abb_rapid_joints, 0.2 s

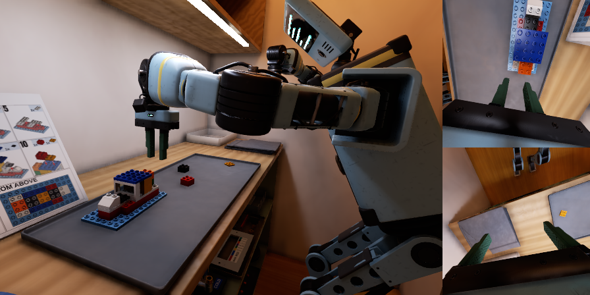R joints 152 46 -90 113 -59 102 -110, 401 -201 1125, -1 0 -100, 0 100 0, 110. L joints 118 62 -80 87 89 -100 -62, 537 433 963, 0 1 -100, 100 5 0, 31. Torso joints 386. Camera 115 890 1125, 43 -87 -22, -89 -46 6
T_ROB_R: MoveAbsJ [151.6,46.3,-90.3,113.3,-58.7,102.3,-109.6], vmax, fine, tool0;
T_ROB_R: g_MoveTo 110.0;
T_ROB_L: MoveAbsJ [117.9,61.9,-79.9,87.0,88.8,-99.9,-62.2], vmax, fine, tool0;
T_ROB_L: g_MoveTo 30.7;
Set_torso [385.9];

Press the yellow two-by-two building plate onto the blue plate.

T_ROB_R: MoveAbsJ [151.9,46.3,-90.1,113.1,-58.5,102.5,-109.6], vmax, fine, tool0;
T_ROB_L: MoveAbsJ [117.0,58.9,-79.7,94.6,89.5,-99.3,-56.2], vmax, fine, tool0;
Set_torso [384.0];
